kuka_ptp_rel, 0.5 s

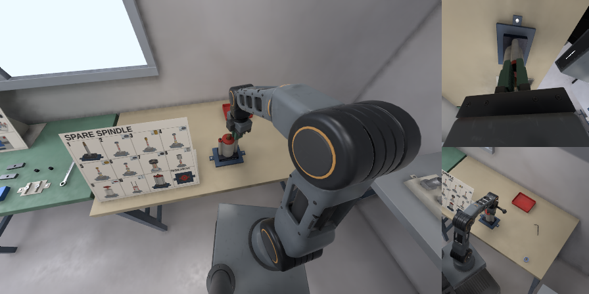R joints -21 9 112 -1 60 -103, 425 140 156, 0 -1 -100, -83 -56 1, 9. Torso joints 465. Base. Head 5 54. Camera 12 172 633, 58 5 -81, 9 -100 0

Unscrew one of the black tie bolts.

PTP_REL {A1 0.25, A2 -0.07, A3 0.01, A4 0.52, A5 0.34, A6 -56.76}
GRIP(23.7)
